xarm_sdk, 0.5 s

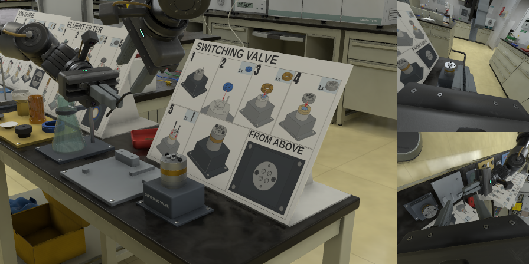R 536 -17 256, -8 70 -71, -8 70 71, 48. L 538 69 186, 13 -97 -18, -99 -13 0, 3. Base. Camera 194 -764 423, 51 80 -32, 84 -54 0
right.set_servo_cartesian([536.1, -16.6, 256.1, 134.9, 0.0, -173.2])
right.set_gripper_position(374)
left.set_servo_cartesian([538.3, 69.3, 185.6, 178.7, -79.3, -81.2])
left.set_gripper_position(26)
base.move(0.0, 0.0, 0.0)

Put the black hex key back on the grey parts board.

right.set_servo_cartesian([525.6, -100.7, 274.8, 134.9, 0.1, -172.7])
right.set_gripper_position(850)
left.set_servo_cartesian([570.2, 81.4, 130.2, 179.5, -57.7, -80.5])
left.set_gripper_position(2)
base.move(0.1, 0.0, 0.0)
